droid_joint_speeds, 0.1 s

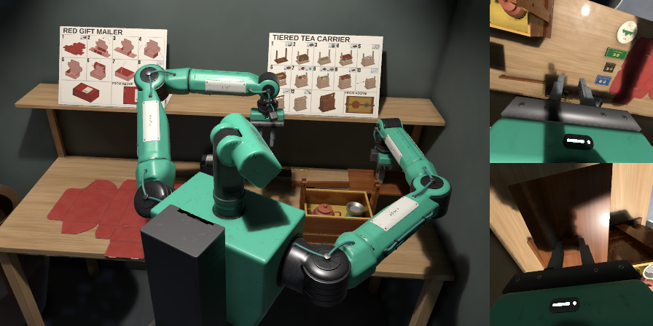R joints 98 24 -96 60 -84 91 -78, 762 -200 972, 1 -2 -100, -92 -40 -1, 30. L joints 132 36 -110 105 -56 89 92, 516 153 1135, -1 0 -100, -50 86 0, 30. Torso joints 566. Base. Camera -591 -434 1868, 72 43 -55, 52 -85 1

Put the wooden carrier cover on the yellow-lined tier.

[0.19, -0.11, 0.09, 0.47, 0.09, 0.19, 0.48, 0.82, 0.00, 0.01, 0.00, 0.00, 0.00, 0.00, 0.00, 0.73, 0.000, 0.000, 0.000, 0.00]
